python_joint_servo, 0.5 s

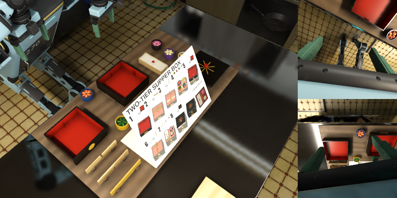R joints 161 44 -80 118 -45 107 -96, 316 -176 354, 1 0 -100, 0 100 0, 110. L joints 149 36 -89 114 -63 97 -101, 407 132 254, 1 0 -100, 0 -100 0, 110. Torso joints 348. Base. Camera 994 -627 1000, -25 53 -81, 90 43 0
right.servo_j([2.818, 0.762, -1.395, 2.061, -0.780, 1.859, -1.674])
right.gripper.move(0.110)
left.servo_j([2.594, 0.637, -1.555, 1.986, -1.096, 1.685, -1.761])
left.gripper.move(0.110)
torso.move(0.348)
base.move(0.000, 0.000, 0.000)

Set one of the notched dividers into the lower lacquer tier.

right.servo_j([2.825, 0.765, -1.391, 2.069, -0.771, 1.859, -1.667])
left.servo_j([2.599, 0.638, -1.552, 1.995, -1.090, 1.684, -1.752])
base.move(0.104, 0.019, -0.049)
